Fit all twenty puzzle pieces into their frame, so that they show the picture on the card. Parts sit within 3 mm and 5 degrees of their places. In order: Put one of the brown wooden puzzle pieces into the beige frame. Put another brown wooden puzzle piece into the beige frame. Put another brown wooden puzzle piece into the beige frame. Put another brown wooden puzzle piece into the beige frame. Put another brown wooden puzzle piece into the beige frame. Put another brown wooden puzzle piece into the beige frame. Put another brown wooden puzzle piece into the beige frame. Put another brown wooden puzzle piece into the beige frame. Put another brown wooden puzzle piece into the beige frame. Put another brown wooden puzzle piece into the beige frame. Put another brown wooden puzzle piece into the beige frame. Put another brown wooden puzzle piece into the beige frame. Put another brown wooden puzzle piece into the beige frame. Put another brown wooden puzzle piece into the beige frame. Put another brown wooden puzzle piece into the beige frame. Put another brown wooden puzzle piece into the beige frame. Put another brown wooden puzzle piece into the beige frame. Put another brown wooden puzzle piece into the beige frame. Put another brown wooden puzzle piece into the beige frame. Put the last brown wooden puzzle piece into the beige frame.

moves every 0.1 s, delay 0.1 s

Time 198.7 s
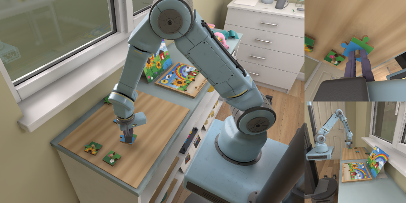C539 R478665393500600500591500541010e514541382

R534493544500488500500
R537497547500486499500
R538499549500486499500
R537500548500486500500
R537500548500486500500
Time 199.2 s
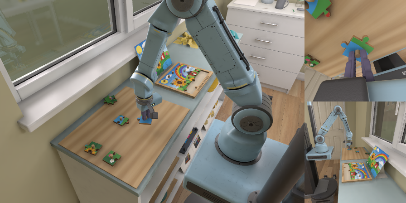C539 R496661417500600500579500561010e526536401

R538500549501486500500
R537500548501486500500
R537500548500486500500
R537500549500486500500
R537500548500486500500
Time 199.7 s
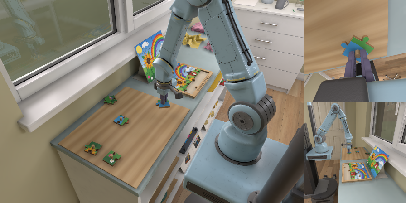C539 R517661443500600500559500581010e541535422

R537500547500486500500
R538500549501486500500
R538500549501486500500
R537500548500486500500
R537500548500486500500
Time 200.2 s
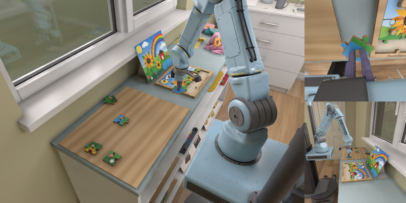C539 R537661470500600500535500594010e560538438

R538500549500486500500
R537500548501486500500
R537500548501486500500
R537500548500486500500
R537500548500486500500e533522519
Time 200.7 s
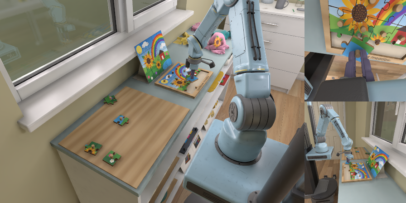C539 R558661496500600500509500600010e579546450

R537500547501487500500e531524518
R535500544501488500500e526524517
R528503537500489500500
R521506528500491500500
R513509518501495500500
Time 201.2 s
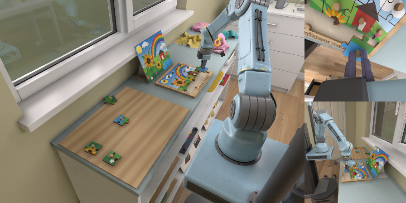C539 R577662521499600500485500599010e594559460

R507511509501498499500
R503512503500499499500
R500513500
R500510500
R499506500
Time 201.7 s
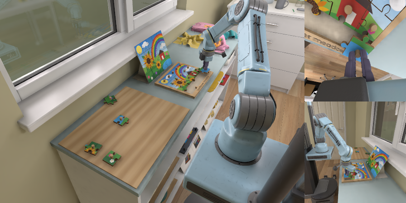C539 R581668526500600500480500598010e596566464

hold
hold
R500500500
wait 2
R500501500
hold
R499502501
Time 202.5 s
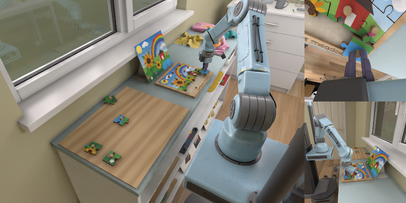C539 R581670526500600500480500598010e596567464

hold
R500502501
R500503500
R500505500
R500505500
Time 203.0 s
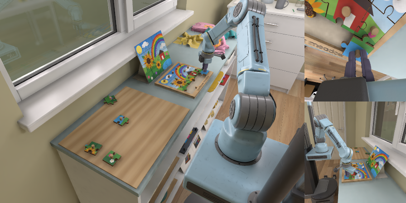C539 R580671526500600500480500598010e596568465

R500504500
R500503500
R500502499
hold
hold
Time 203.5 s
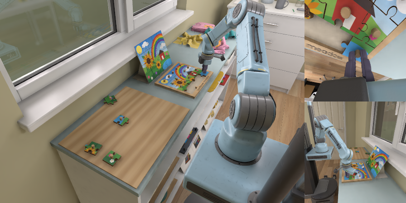C539 R580673526500600500480500598010e596569465

hold
R500500500500500500514
R500499500
R501498499
R500497499
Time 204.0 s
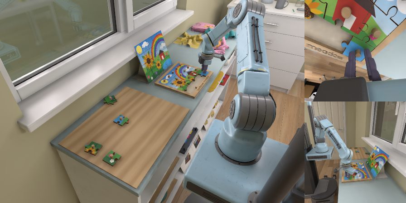C539 R580673526500600501479499598024e596569465

R500495499
R499492499
R499486498
R496482496500499500500
R487481489500497500500
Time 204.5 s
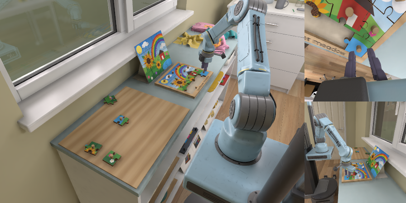C539 R580668525500600501479499598025e596566464

R478482481500495500500
R467488472500493500500
R460494465499492500500
R455498460499491500500
R454500458500490500500
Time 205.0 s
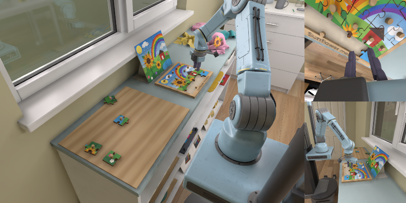C539 R564661511500600500468500595025e589555457

R453500458500490500500
R452500458500490500500
R453500458500490500500
R453500458499490500500
R452500458499490500500
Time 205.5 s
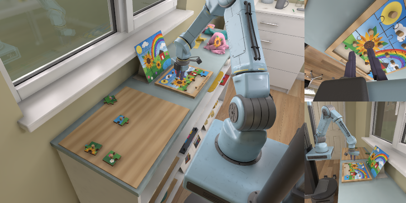C539 R538661488500600501450499587025e574547450

R452500457500490500500e470495488
R453500458500490500500
R454500458500490500500
R452500458500490500500
R452500457500490500500
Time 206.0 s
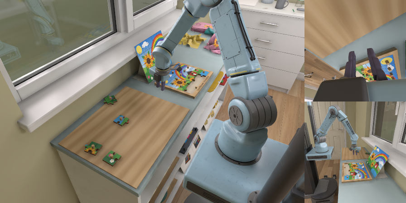C539 R512661464500600500434500576025e556544443

R452500457499490500500
R453500458499490500500
R453500458500490501500
R453500459500490501500
R456502461500491500500
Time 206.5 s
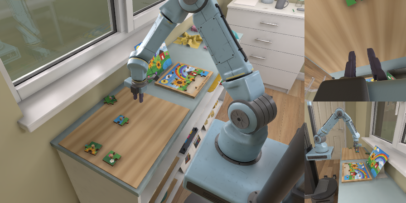C539 R485661441500600500421500561025e537545434

R460504464500492500500
R470506473500494500500
R480509481500495500500
R489511490
R495511496
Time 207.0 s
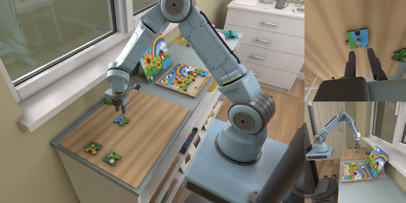C539 R469664426500600500414500551025e522551427

R499508500
R500505500
hold
hold
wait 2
R500502500
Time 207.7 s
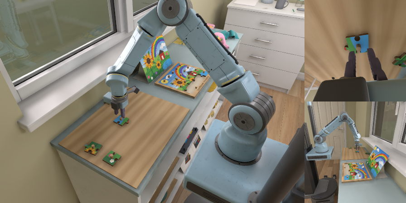C539 R468668425500600500414500551025e520553427

R500504500
R500507500
R500509500
R500510500
R500509500
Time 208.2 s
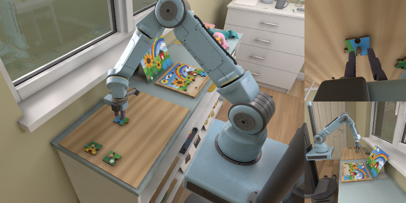C539 R468671425500600500414500551025e518555427

R500507500
R500505500500500500483
R499502501
hold
hold
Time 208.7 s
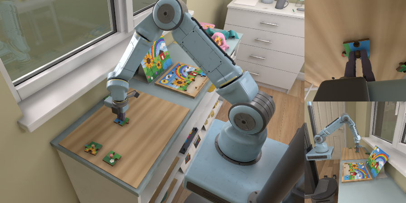C539 R468674425500600500414500551011e517557428

R499499500
R499495500500500500496
R500492500
R501492500
R500493500
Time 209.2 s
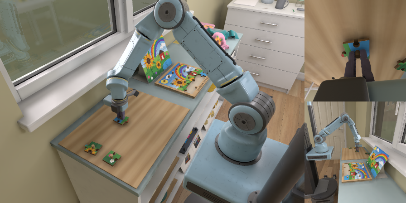C539 R468671425500600500414500551010e517556427

R500496500500500500504
hold
hold
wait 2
R500496501
R502492502500501500500
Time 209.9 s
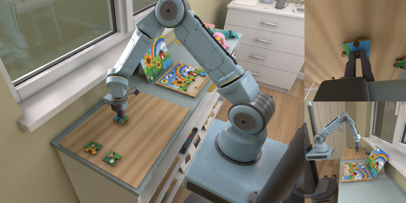C539 R468670425500600500414500551010e518555427

R507487506500506500500
R513484511500511500500
R521484518500518500500
R528487525500524500500
R533492529500528500500
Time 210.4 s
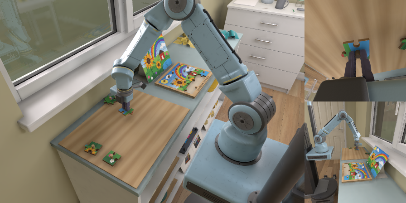C539 R475662432500600500427500569010e525549427

R536497531500530500500
R537500533500531500500
R537500533500532500500
R537500532500532500500
R536500532500531500500
